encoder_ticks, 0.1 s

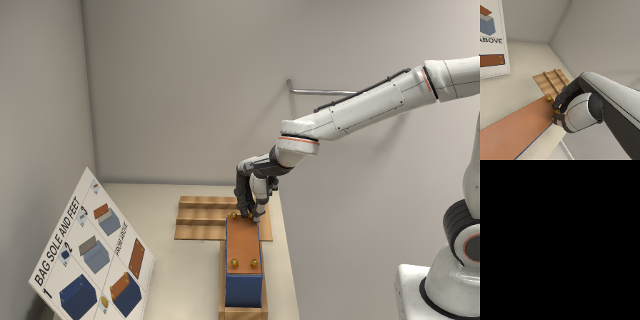R joints 0 -3 124 -58 51 68, 554 -93 141, 1 -1 -100, 61 -79 1, 10, tips 20 52 177, 34 83 178, 9 83 178, -14 57 93, -30 55 84. Torso joints 435. Base. Camera 432 1058 862, 12 -89 -45, -99 -15 4
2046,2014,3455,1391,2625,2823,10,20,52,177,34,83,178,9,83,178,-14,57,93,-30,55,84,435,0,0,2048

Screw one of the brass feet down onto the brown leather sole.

2000,2100,3361,1330,2861,2997,0,24,73,168,31,67,173,8,69,172,-14,57,89,-29,56,80,435,0,0,2048
